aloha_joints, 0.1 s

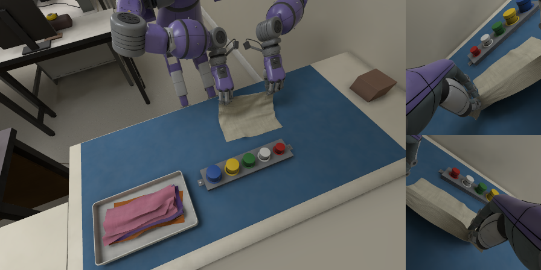R joints 123 14 -112 117 -131 85 -62, 461 23 90, 3 -1 -100, 99 -13 3, 0, tips 16 50 121, 21 62 125, 5 63 123, -13 59 121. L joints 90 62 -75 124 40 -70 59, 497 197 90, 3 5 -100, -99 13 -2, 0, tips 18 -43 123, 21 -57 124, 5 -49 125, -13 -50 122. Torso joints 409. Base. Camera 955 -207 674, -53 12 -84, 35 93 -9
[1.570, 1.079, -1.307, 2.171, 0.702, -1.214, 1.026, 0.00, 0.018, -0.043, 0.123, 0.021, -0.057, 0.124, 0.005, -0.049, 0.125, -0.013, -0.050, 0.122, 2.155, 0.253, -1.962, 2.036, -2.282, 1.485, -1.081, 0.00, 0.016, 0.050, 0.121, 0.021, 0.062, 0.125, 0.005, 0.063, 0.123, -0.013, 0.059, 0.121, 0.409, 0.000, 0.000, 0.000]

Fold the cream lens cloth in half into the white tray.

[1.617, 1.075, -1.284, 2.181, 0.749, -1.254, 1.020, 0.00, 0.017, -0.060, 0.115, 0.020, -0.049, 0.121, 0.005, -0.042, 0.122, -0.013, -0.050, 0.122, 2.198, 0.270, -1.929, 2.037, -2.238, 1.482, -1.125, 0.00, 0.018, 0.061, 0.116, 0.020, 0.048, 0.120, 0.005, 0.063, 0.124, -0.013, 0.059, 0.121, 0.409, 0.000, 0.000, 0.000]
